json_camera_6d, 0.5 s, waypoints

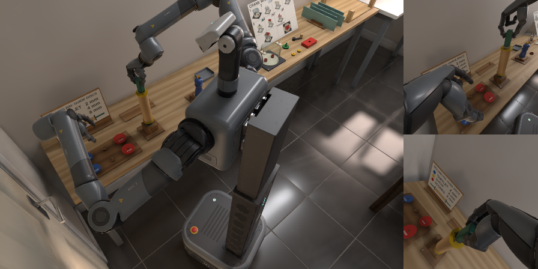R -281 -236 1256, 1 62 78, -82 -44 36, 20, tips 16 25 123, 25 61 124, 6 62 125, -13 40 61. L -441 -10 1133, 43 48 76, 36 68 -64, 46, tips 17 -3 123, 27 -89 125, 6 -44 75, -13 -40 66. Base. Camera 1974, -2 -62 -78
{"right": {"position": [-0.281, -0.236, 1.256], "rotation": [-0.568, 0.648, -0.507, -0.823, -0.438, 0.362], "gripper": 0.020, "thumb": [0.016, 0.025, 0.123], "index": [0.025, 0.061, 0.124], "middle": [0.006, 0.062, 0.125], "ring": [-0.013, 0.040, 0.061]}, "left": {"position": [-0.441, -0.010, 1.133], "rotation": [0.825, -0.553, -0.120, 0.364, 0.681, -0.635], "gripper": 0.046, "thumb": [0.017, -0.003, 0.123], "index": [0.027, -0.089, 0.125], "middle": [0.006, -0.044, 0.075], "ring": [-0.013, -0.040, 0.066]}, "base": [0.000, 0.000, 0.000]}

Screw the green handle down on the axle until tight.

{"right": {"position": [-0.279, -0.235, 1.257], "rotation": [-0.999, -0.030, 0.041, 0.049, -0.781, 0.623], "gripper": 0.005, "thumb": [0.019, 0.052, 0.115], "index": [0.024, 0.049, 0.120], "middle": [0.006, 0.049, 0.119], "ring": [-0.013, 0.041, 0.058]}, "left": {"position": [-0.442, -0.009, 1.133], "rotation": [0.821, -0.559, -0.115, 0.373, 0.678, -0.634], "gripper": 0.047, "thumb": [0.017, -0.004, 0.123], "index": [0.027, -0.089, 0.125], "middle": [0.006, -0.044, 0.074], "ring": [-0.013, -0.040, 0.066]}, "base": [0.000, 0.000, 0.000]}
